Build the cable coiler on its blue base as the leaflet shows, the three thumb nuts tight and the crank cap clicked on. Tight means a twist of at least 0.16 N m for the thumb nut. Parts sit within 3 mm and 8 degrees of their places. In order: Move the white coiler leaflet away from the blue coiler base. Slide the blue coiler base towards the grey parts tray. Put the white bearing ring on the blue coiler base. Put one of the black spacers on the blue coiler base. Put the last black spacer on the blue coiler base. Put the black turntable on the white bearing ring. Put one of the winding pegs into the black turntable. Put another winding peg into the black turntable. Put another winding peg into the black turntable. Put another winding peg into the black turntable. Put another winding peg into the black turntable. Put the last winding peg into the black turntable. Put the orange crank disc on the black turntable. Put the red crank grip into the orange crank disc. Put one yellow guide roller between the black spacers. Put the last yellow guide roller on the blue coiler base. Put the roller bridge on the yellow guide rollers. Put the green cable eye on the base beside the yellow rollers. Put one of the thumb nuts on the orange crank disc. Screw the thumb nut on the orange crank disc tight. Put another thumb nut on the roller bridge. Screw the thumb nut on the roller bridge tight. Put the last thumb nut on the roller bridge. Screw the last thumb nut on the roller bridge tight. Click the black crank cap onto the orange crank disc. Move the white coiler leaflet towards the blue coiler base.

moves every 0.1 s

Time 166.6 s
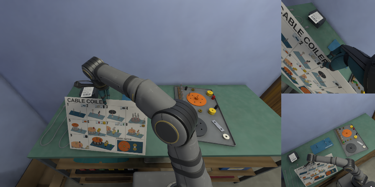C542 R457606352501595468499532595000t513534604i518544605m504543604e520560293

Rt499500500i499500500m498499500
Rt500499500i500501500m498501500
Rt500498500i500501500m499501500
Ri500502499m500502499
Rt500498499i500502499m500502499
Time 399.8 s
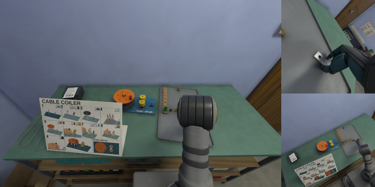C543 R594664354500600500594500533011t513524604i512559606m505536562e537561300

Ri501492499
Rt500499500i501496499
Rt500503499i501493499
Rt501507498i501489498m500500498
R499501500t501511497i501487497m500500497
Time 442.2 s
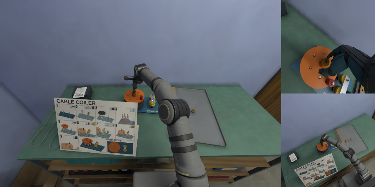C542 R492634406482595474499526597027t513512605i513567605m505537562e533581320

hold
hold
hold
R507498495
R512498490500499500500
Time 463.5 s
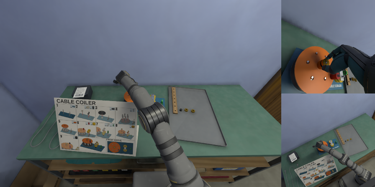C542 R492637407500600500558500581009t510525604i514554605m505538552e515582314

R502499500500510500500
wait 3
Rt511529487i503474488
Rt509523492i502480493
Rt503508498i500493498
R501499500t500499500i500501500
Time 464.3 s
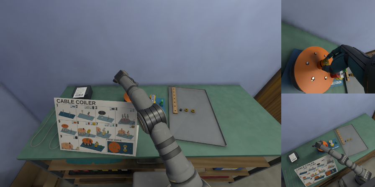C542 R492637407500600500562500578009t510524604i515554605m505538552e513585315

Rt500499500i499501500
Rt501499500i500502500
Rt501499500i500502500
Rt501494500i499506500m500500501
Rt503488500i499510500m500499505
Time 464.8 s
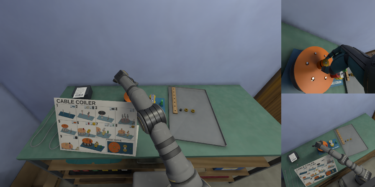C542 R492637407500600500563500578015t510521604i515558605m505538553e513586315

Rt503491500i499508500
Rt502495500i499504500m500500505
Rt501500500m500500505
hold
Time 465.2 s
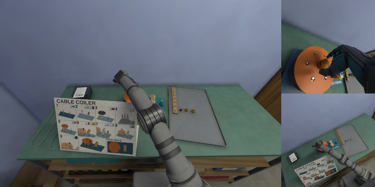C542 R492637407500600499563500578026t512512604i513566605m505537559e513586315

Rm500499503
hold
R501499500500498500500m500500501
R501499500500486500500
R501499500500473500500
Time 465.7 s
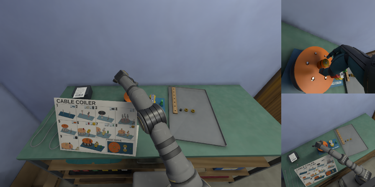C542 R492637407500600500560500580025t512513604i513566605m505537562e514584314

R502500499500462500500e525464489
R501499499500457500500
R500499499500455501500
R500498499501455501500
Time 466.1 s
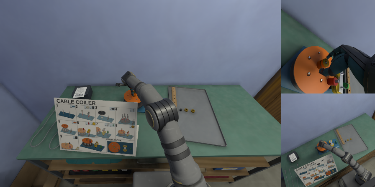C542 R492637407501600499522501598025t512513604i513566605m505537562e522574312

R501499500500455501500
R501499500500455501500
R501499500500455501500
R501499501500455501500
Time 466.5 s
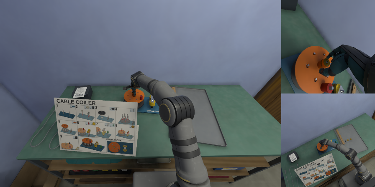C542 R492637407501600499474501597025t512513604i513566605m505537562e533572313

R501498501501455501500
R502498501500454501500
R502497501500454502500
R502498501500456502500
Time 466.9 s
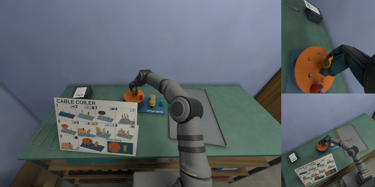C542 R492637407502600499432502573025t512513604i513566605m505537562e543579319

R503499501500468502500
hold
hold
hold
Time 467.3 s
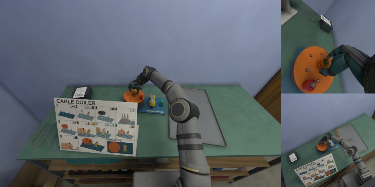C542 R492637407500600500414500552025t512513604i513566605m505537562e545587323

R501500500500499500500
hold
R500499500
hold
Rt500503500i499497500
Rt500505500i499495500
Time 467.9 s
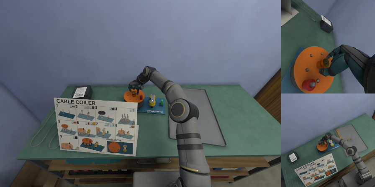C542 R492637407500600500414500551025t512513604i513566605m505537562e544587323

R500499499i500495500
Rt500504500i500494500
Rt500504500i500494500
Rt500504500i500494500
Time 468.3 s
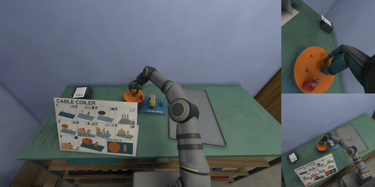C542 R492637407500600500414500551016t513519604i513559606m505537562e544587323

Rt500504500i500494500
Rt500504500i500498500
R501500500500501500500t500504500i500499500
R501500500500505500500t500501500i500496499
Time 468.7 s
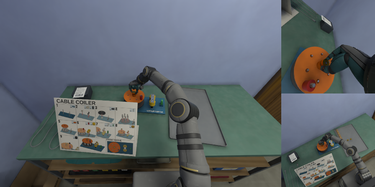C542 R492637407500600500414500551012t513522605i512556606m505537562e544587323

R501500500500511500500t501511497i502485496m500500499
R501500500500519500500t502521492i504475490m500500497
R501499500500527500500t503528488i506470486
R501499499500532500500m500500497
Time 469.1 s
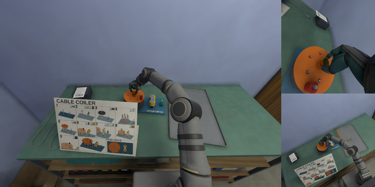C542 R492637407500600500424500565009t512524604i518554606m505537560e545582321

R500499498500533500500t504527489m500500497
R501499500500531500500t508527489
R502499500500527500500m500500497
R503499500500524500500t513528489
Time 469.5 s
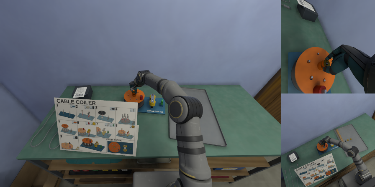C542 R492637407500600499449501586008t505524604i514553605m505537557e540575316

R503499500501522500500
R504499500501518500500t515528489m500500498
R503499500500514499500
R501499500500500500500t516528488m500501498
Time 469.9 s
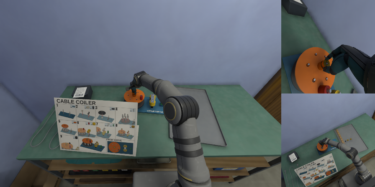C542 R492637407499600500467500594008t505524603i514553605m505537554e535572313

hold
Rt518529488m500501499
hold
hold
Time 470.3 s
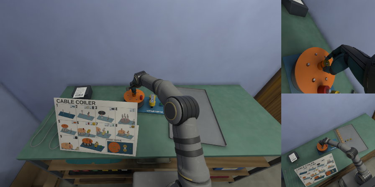C542 R491637407499600500463500593009t506524604i514553605m505538553e536573314

Rt516528488i504473487
Rt509514497i501487496
Rt499500500i500500501
Rt500499500i500501500
Rt501498500i500501500
Rt502498500i500502499
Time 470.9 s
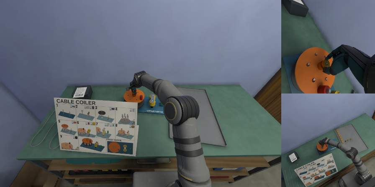C542 R491637407499600500463500593013t505521604i514556606m505538553e536573314

Rt501497500i500503500
Rt504491500i499509499m500499504
Rt505492500i499511499m500500505
Rt506495501i499507500m500500505
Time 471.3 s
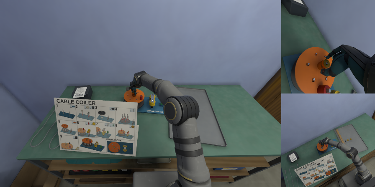C542 R491637407500600500464500593025t509514604i514565605m505538557e536573314

Ri499502500m500500505
Rm500499504
Rm500499504
R501499500
hold
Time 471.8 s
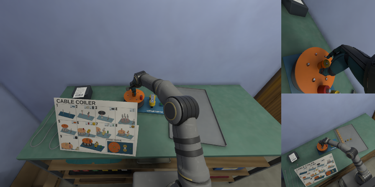C542 R491637407500600500464500593025t512513605i513565605m505537562e536573314

R501495500
R501490500
R507484502500502501500
R518479505499506502500
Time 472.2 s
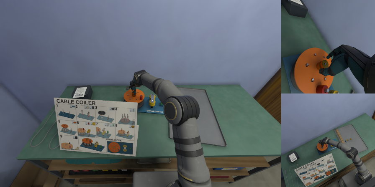C542 R492635407499600500464500593025t512513605i513565605m505537562e536572314

R535479508499510503500
R552484509499511503500
R564492507499511503500
R571499503499510503500
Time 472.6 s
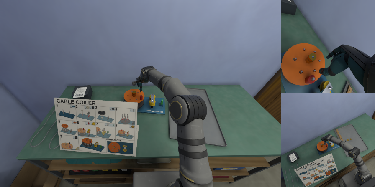C542 R502630409497600499472500596025t512513605i513565605m505537562e541570312

R574504498499509503500
R574507494499508503500
R574509489499508502500
R573511486500507502500
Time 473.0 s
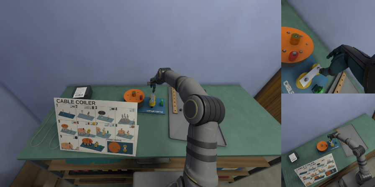C542 R527631408493600499483500599025t512513605i513565605m505537562e550567308

R572513484500507502500
R571514482500506502500
R571515480499506502500
R570516478499506502500
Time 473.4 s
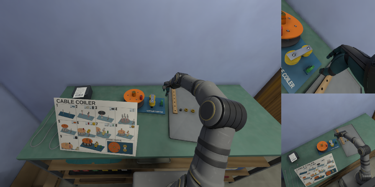C542 R549635403491600499490500599025t512513605i513565605m505537562e560564303

R569516477499507502500
R569517477499507502500
R568518476500507502500
R568519476500507502500
